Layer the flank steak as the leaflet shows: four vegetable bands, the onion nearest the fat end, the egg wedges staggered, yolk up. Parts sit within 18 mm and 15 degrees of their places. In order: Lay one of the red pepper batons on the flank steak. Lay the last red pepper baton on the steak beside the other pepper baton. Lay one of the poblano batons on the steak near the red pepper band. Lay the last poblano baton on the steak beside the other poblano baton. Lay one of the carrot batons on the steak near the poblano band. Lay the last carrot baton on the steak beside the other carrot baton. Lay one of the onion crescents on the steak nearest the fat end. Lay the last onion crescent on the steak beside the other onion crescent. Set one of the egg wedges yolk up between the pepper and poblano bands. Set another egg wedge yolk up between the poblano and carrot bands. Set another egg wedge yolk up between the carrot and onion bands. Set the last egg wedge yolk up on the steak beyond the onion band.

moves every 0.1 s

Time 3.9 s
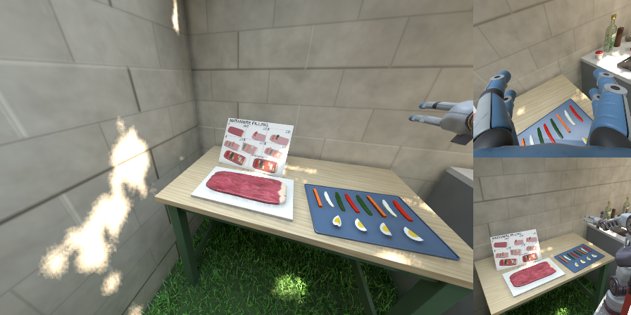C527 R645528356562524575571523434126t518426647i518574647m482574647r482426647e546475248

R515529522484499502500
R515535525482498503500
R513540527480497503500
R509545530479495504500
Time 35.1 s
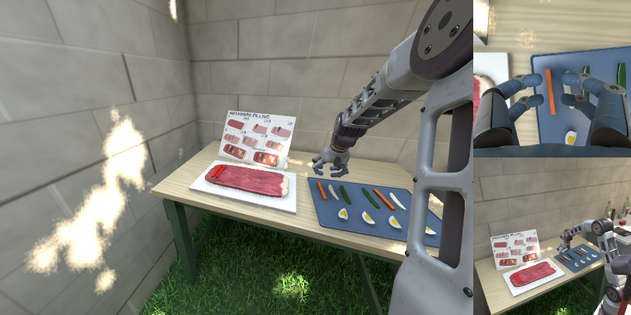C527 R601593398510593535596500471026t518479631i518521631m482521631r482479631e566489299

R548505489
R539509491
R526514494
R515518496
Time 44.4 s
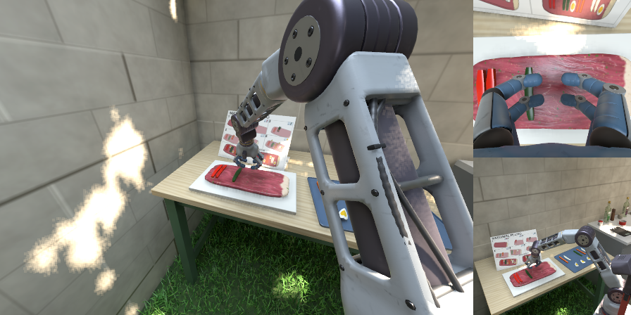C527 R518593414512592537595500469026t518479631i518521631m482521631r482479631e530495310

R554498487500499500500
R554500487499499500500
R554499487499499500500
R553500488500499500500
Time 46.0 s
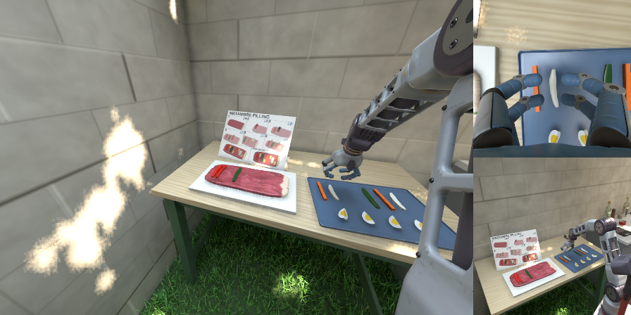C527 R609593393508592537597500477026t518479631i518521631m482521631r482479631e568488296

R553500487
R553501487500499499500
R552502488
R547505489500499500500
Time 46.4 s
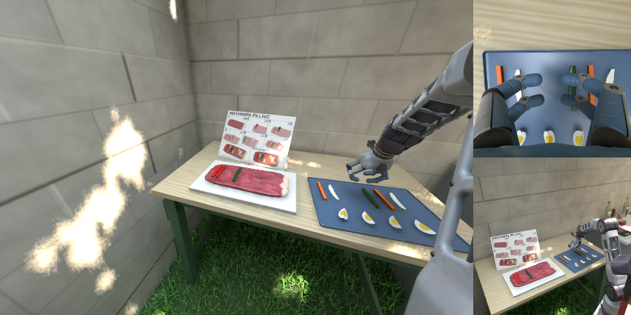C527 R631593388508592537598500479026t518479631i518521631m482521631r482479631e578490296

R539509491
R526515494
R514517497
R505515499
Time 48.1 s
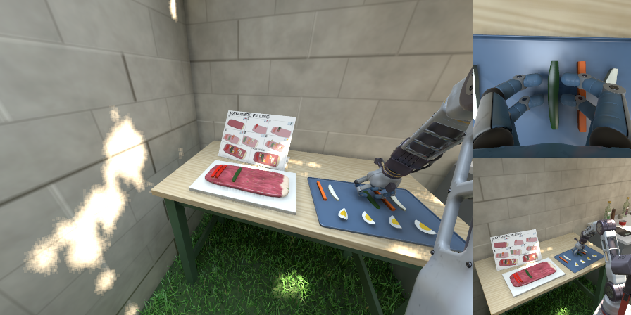C527 R640610386507593537598500482026t518479631i518521631m482521631r482479631e589498302

hold
Rt500504500i500496500m500497500r500503500
R500501500t500505500i500495500m500495500r500505500
Ri500495500m500495500r500505500
R500502500t500503500i500495500m500495500r500505500
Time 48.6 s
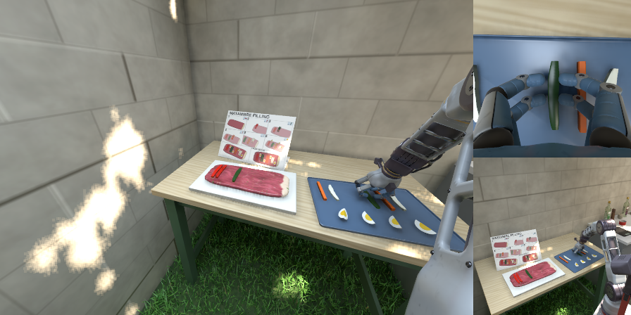C527 R640611386507593537598500482017t518484631i518517631m482517631r482483631e589498302

Rt500503500i500495500m500495500r500505500
R500501500t500503500i500496500m500496500r500504500
R500501500t500503500m500499500r500501500
Rt500499499i500498499m500496498r500503498
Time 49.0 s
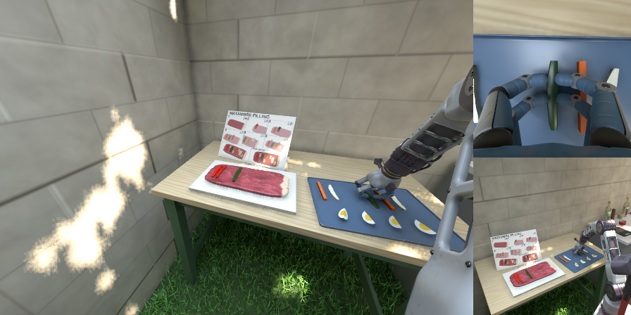C527 R640611386507593537598500482009t518487631i518512631m482515631r482485631e589498302

Rt500501498i500495497m500493496r500507496
Rt500502497i500493496m500491495r500509495
R500500500t500503498
R500499500
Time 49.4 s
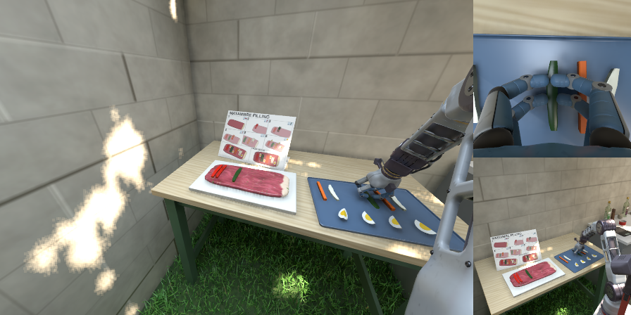C527 R640611386507593537598500482000t518489628i518505627m482514631r482485631e589498302

R500496500i500499500
R500492500
R500485500
R500480500
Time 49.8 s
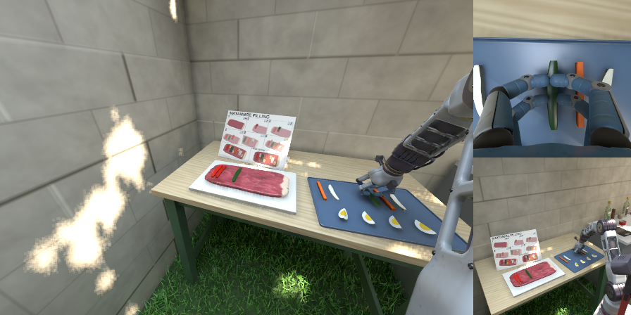C527 R640607386507593537598500482000t518490628i518505627m482514631r482485631e588497301

R501481500
R500486500
R500493500
Rt500499500i500501500
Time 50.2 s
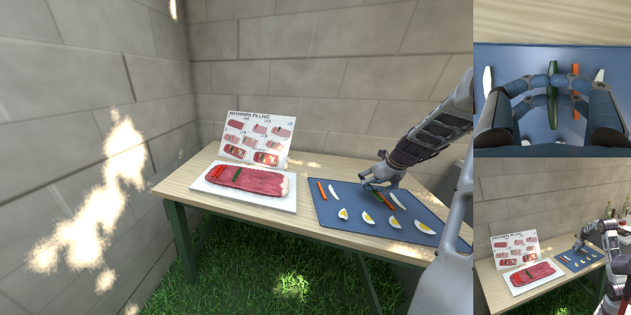C527 R640602386507593537598500482000t518489628i518505627m482514631r482485631e586495299

hold
hold
R493496502i500500499
R484491504t500501500
R473485506499501500500
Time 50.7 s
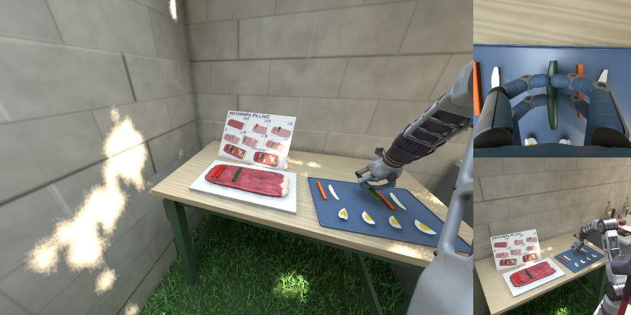C527 R636599387507593537598500482000t518489628i518506626m482514631r482485631e584494298

R465483508
R456483511499501500500i500500501
R451486512
R447490513500501500500
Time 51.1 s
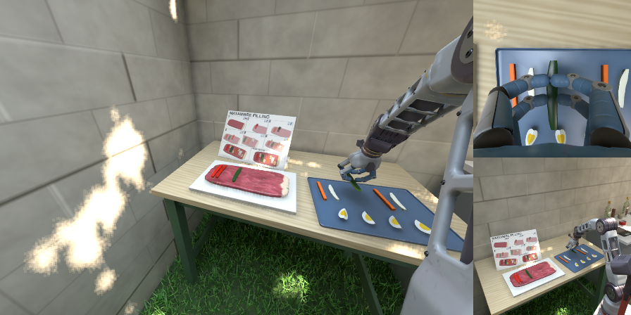C527 R617593391508593536598499480000t518490628i518506627m482514631r482485631e574489297

R446494513500502500500
R445498513499502501500
R446499513
R446500513499501501500
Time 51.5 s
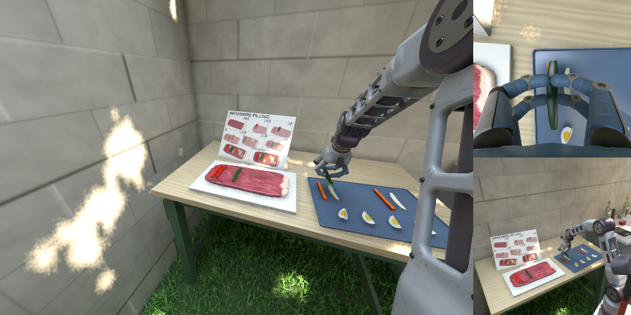C527 R594592397508593535597500478000t518490628i518506627m482514631r482485631e564487297

R445500513499501500500
R445501513499501500500
R446500513499502501500
R446500513
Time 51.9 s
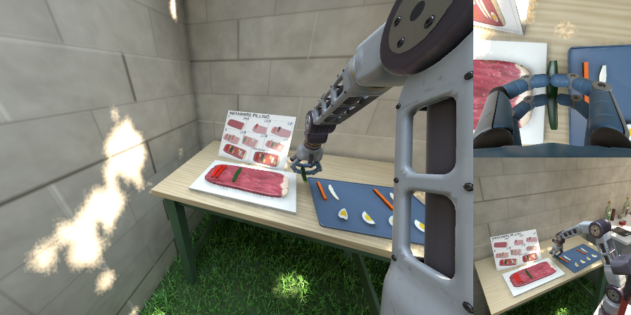C527 R571592402509594533597500475000t518490628i518506627m482514631r482485631e555487299

R445500513499501500500
R445500513499501500500
R446500514
R446500513500502501500
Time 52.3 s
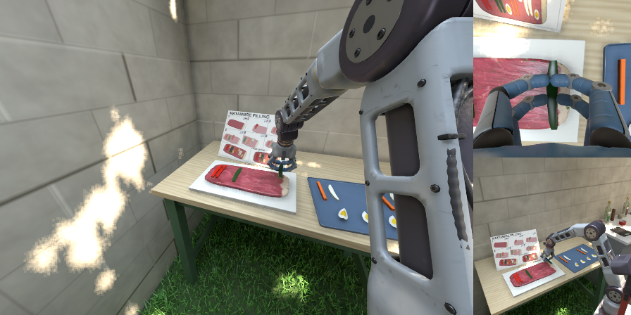C527 R548592408509594532596499473000t518490628i518506627m482514631r482485631e546489303

R445501513
R446500513500501501500
R446501513499501500500
R446500513499501500500
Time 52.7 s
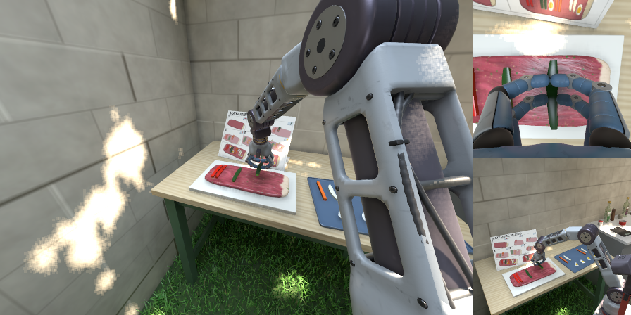C527 R525592413510595531596499471000t518490628i518506627m482514631r482485631e537493309

R445501514
R447502513500501501500
R449505512
R458510510500501500500
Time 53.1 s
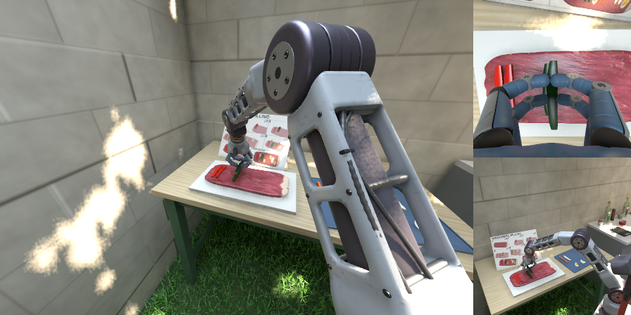C527 R503593418510595530595500470000t518490628i518506627m482514631r482485631e526500315

R468516508
R482520505
R493520501
R499514500
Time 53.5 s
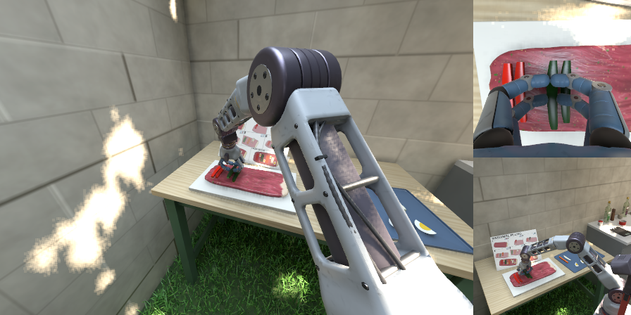C527 R496601420510595530595499469000t518490628i518506627m482514631r482485631e521505319

R500508500
hold
hold
hold
Rt500499501i500501500m500492496r500508496
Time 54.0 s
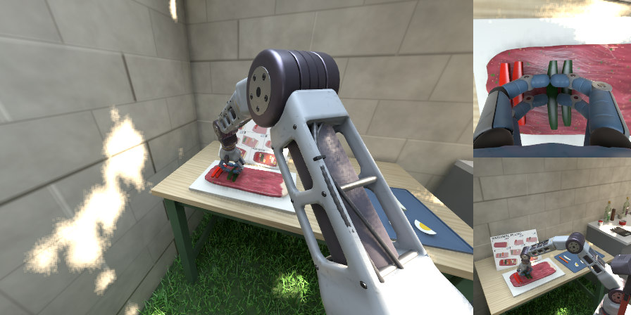C527 R496602420510595530595500470000t518490628i518506627m482514631r482485631e521506320

Rt500495502i500507502m500498498r500502498
Rt500491502i500513503m500504499r500496499
Rt500491502i500513503m500506500r500494500
Rt500495501m500506500r500494500
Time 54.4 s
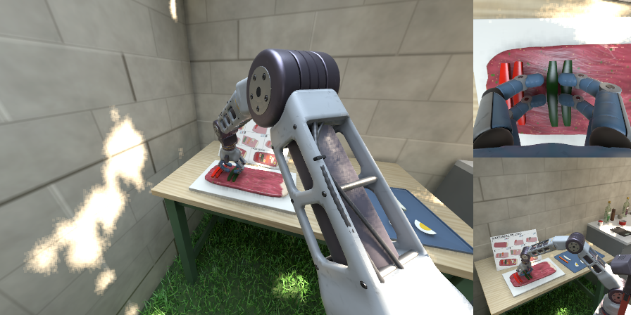C527 R496602420510595530595500470022t518480630i518518630m482518630r482482630e521506320

hold
hold
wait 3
R500495500
R501489499
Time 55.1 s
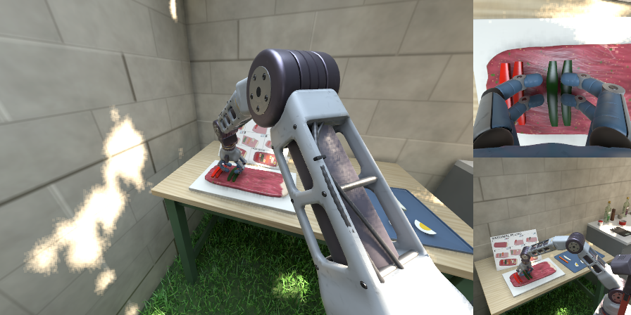C527 R496602420510595530595500470025t518480631i518520631m482521630r482479630e521506320

R509482498
R519479496
R534483492500499500500
R544489489500498500500
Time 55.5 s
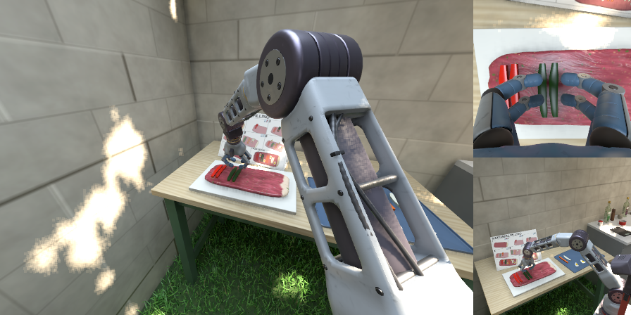C527 R504594418510595531595500470025t518480631i518520631m482521630r482479630e526501316

R551495488500498500500
R551498488501498500500
R552500488
R551500487501498500500
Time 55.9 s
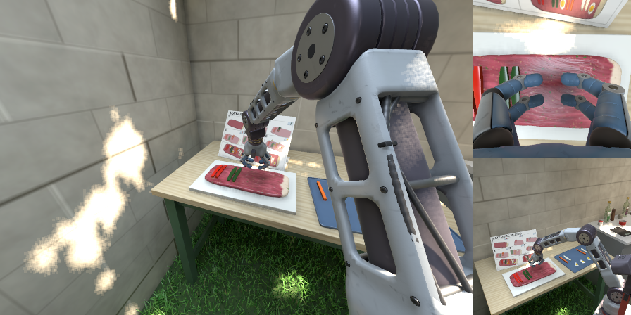C527 R526593413509594532596500473025t518480631i518520631m482521630r482479630e536494309

R551500487
R551499488500498499500
R551500488500498499500
R552500488501498500500
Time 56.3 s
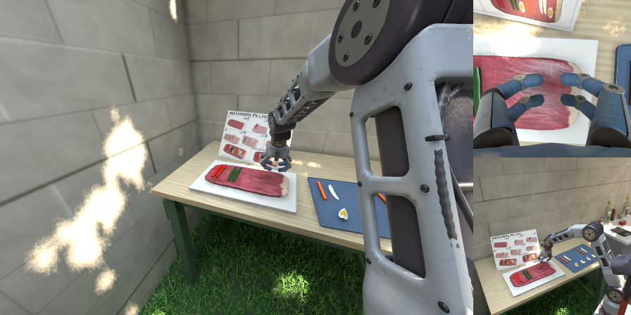C527 R547593408508594533597500476025t518480631i518520631m482521630r482479630e545490304

R552500487501498500500
R551500487501498499500
R551500488501498499500
R551500488500498500500
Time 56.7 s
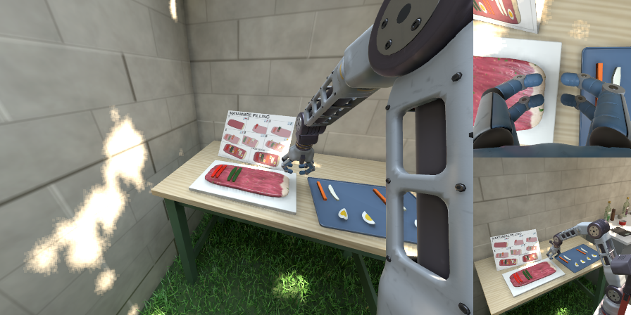C527 R569593403507593535598500479025t518480631i518520631m482521630r482479630e554487300

R551500488500498500500
R550502488501498499500
R545505489501498499500
R537509491
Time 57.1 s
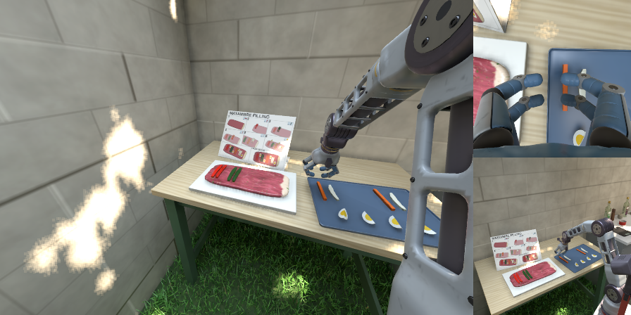C527 R590594398506593536598500482025t518480631i518520631m482521630r482479630e562487298

R524515494500499500500
R513518497
R505515499
R501510499
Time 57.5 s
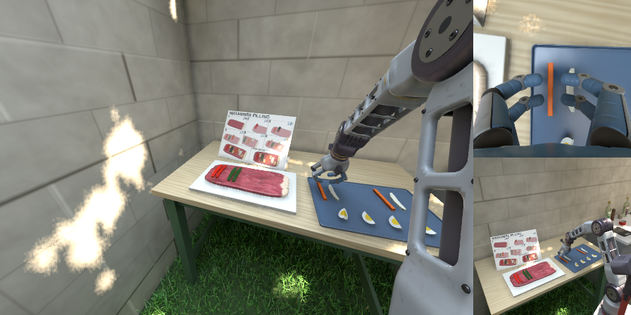C527 R597600396506593536599500483025t518480631i518520631m482521630r482479630e566489300

R500504500
hold
hold
hold
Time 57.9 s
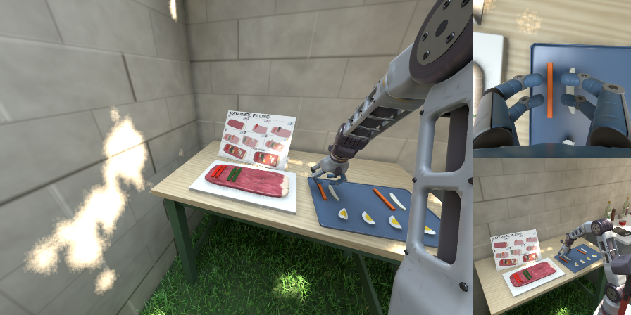C527 R597601396506593536599500483025t518480631i518520631m482521630r482479630e566490301

R498508501t500502500i500498500m500498500r500503500
R496516502500501500500t500504499i500497499m500497499r500503499
R496520502500502500500t500502500i500499500m500499500r500501500
R498518500500502499500i500499500m500499500r500501500
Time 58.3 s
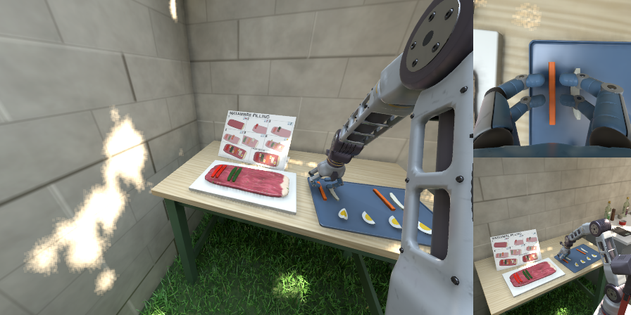C527 R596607397507593536598500481020t518482630i518518630m482519630r482481630e567491303

R499513500t500502499i500496499m500496499r500504499
R499507500t500499500i500500501m500499500r500500501
R500503500i500501501m500500501
R500501500
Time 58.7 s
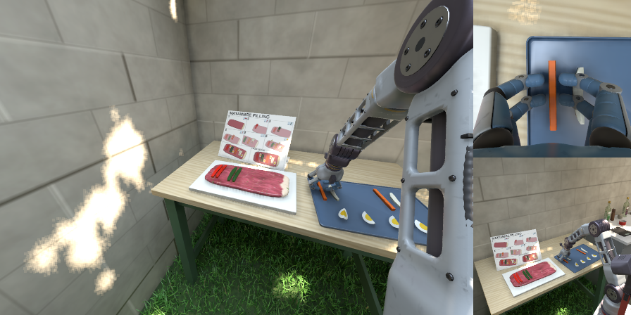C527 R595610397508593536598499481020t518482630i518518631m482517630r482482631e567492305

Ri500501500
hold
Rt500502500i500498500m500498500r500502500
Rt500505500i500495500m500495500r500505500
R500501500i500495500m500495500r500505500
Rt500504501i500495500m500495500r500505500
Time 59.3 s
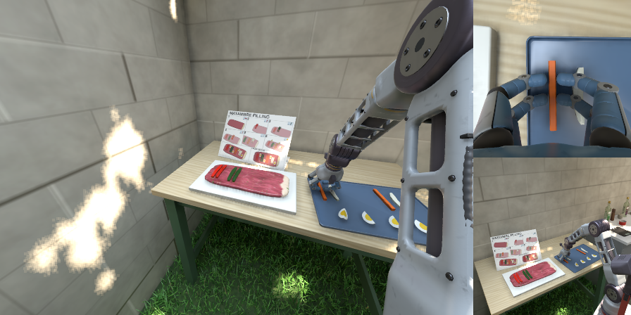C527 R595611397508593536598499481012t518486630i518514631m482513631r482486631e567492305

R500502500t500503501i500495500m500496500r500505500
Rt500503500
R500501500t500500499i500498499m500498499r500502499
R500502500t500501498i500496497m500495497r500505497
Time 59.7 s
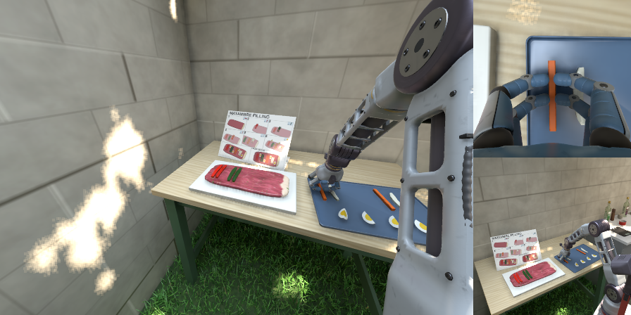C527 R595611397508593536598499481005t518488630i518510630m482511631r482488631e567493306

Rm500494497
Rt500501499
R500501500
R500500500
hold
R500497500
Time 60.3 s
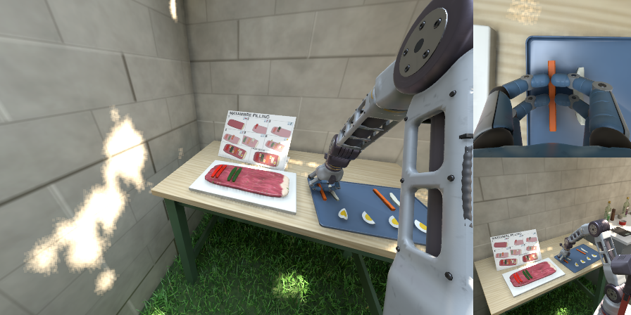C527 R595611397508593536598499481002t518489629i518507628m482511630r482488630e567493306

R500494500i500499500m500494497r500506497
R500486500t500501499i500498499m500493496r500507496
R500480500i500498499m500492496
R500480500t500502499i500498498m500492495r500508495
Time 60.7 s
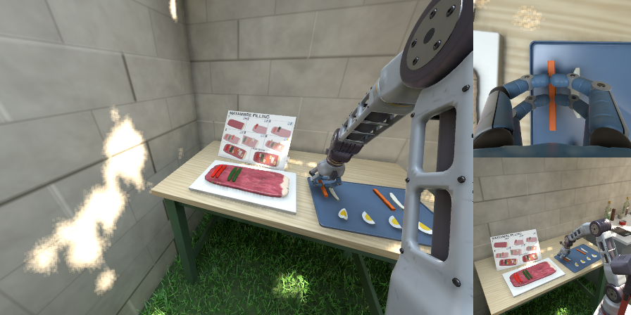C527 R595604397508593536598499481000t518490628i518505627m482511631r482488630e566491303

R500486500i500498499
R500493500
Rr500508496
hold
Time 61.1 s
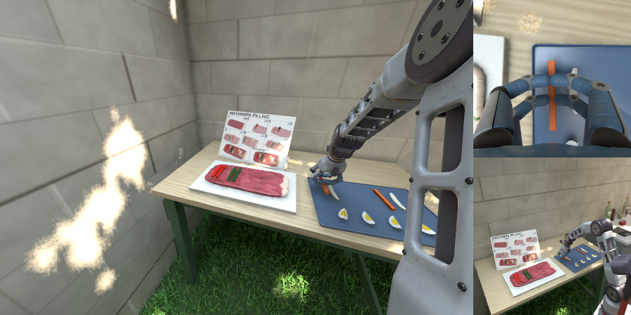C527 R595602396508593536598499481000t518491628i518505627m482511630r482488630e565490301

hold
R493496502i500499500m500492496
R484491504500501500500t500497501i500504502m500497498r500503498
R473486506500502500500t500498501i500503501m500496498r500504498
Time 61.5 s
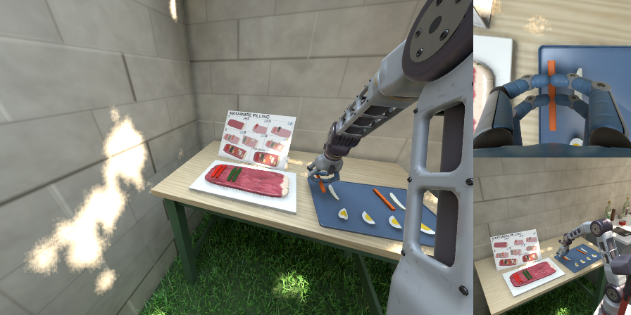C527 R591599398508593536598499480001t518489629i518506628m482511630r482488630e564489301

R465483507500502500500t500501500i500499499m500493496r500507496
R456483509500502500500t500502499i500497498m500492496r500508496
R451486510501502500500t500502499
R447491511501502500500m500492495
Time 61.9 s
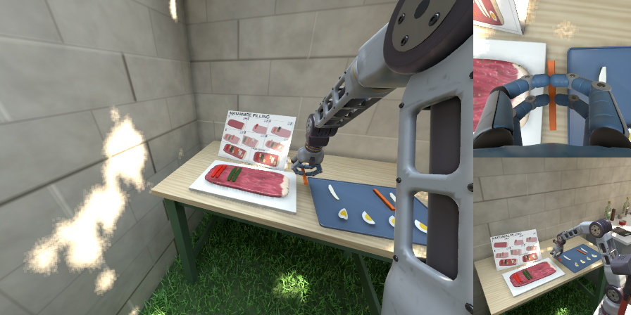C527 R572593401509593536597499477000t518491628i518505627m482511631r482488631e556487299

R446494511500503500500
R445498511500503501500
R445500511500502501500
R446500511500502500500m500492496
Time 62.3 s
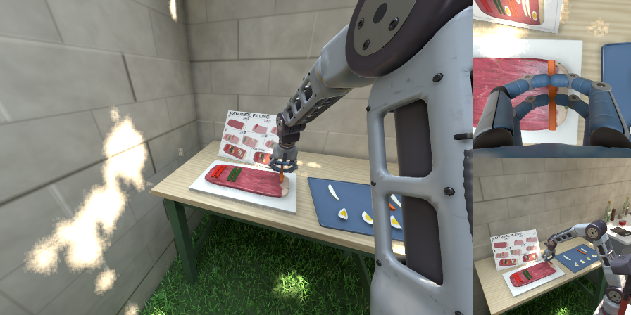C527 R549592406510593536596500473000t518491628i518505627m482511630r482488631e547488301

R446500511500502500500i500499500
R447502511500502500500
R449506511500502501500
R458511509501502501500
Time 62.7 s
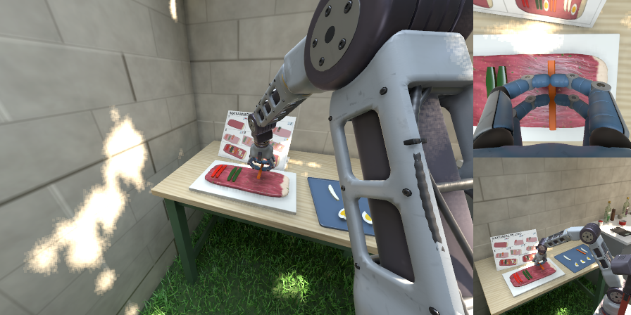C527 R529593410512593535595500470000t518491628i518505627m482511631r482488631e537491306

R469517506501502500500m500493496r500507496
R482520503500501500500t500499500
R493520501t500499500i500500499
R500514500i500501500
